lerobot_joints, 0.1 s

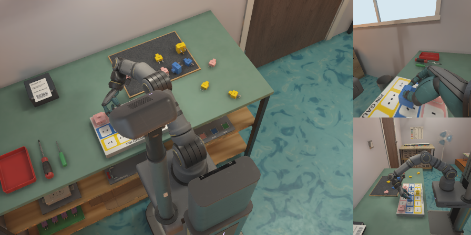R joints -3 48 8 77 38 92 -76, 401 178 104, -72 0 -69, 0 100 0, 2, tips 15 28 104, 14 52 104, 5 34 54. Torso joints 486. Base. Camera -455 269 1415, 48 -21 -85, -44 -90 -3
{"j1.pos": -3.4, "j2.pos": 48.5, "j3.pos": 7.6, "j4.pos": 76.9, "j5.pos": 38.4, "j6.pos": 92.5, "j7.pos": -75.6, "grip.pos": 3, "thumb_x.pos": 14.7, "thumb_y.pos": 28.3, "thumb_z.pos": 103.5, "index_x.pos": 14.4, "index_y.pos": 52.3, "index_z.pos": 104.4, "middle_x.pos": 4.6, "middle_y.pos": 33.7, "middle_z.pos": 54.1, "t1.pos": 485.9, "forward.pos": 0.0, "left.pos": 0.0, "turn_left.pos": 0.0}

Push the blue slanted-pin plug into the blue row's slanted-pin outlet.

{"j1.pos": -3.3, "j2.pos": 48.2, "j3.pos": 7.6, "j4.pos": 77.6, "j5.pos": 38.5, "j6.pos": 91.7, "j7.pos": -76.4, "grip.pos": 0, "thumb_x.pos": 18.7, "thumb_y.pos": 56.4, "thumb_z.pos": 89.4, "index_x.pos": 18.0, "index_y.pos": 24.5, "index_z.pos": 89.9, "middle_x.pos": 4.6, "middle_y.pos": 33.6, "middle_z.pos": 54.1, "t1.pos": 485.9, "forward.pos": 0.0, "left.pos": -0.1, "turn_left.pos": 0.0}
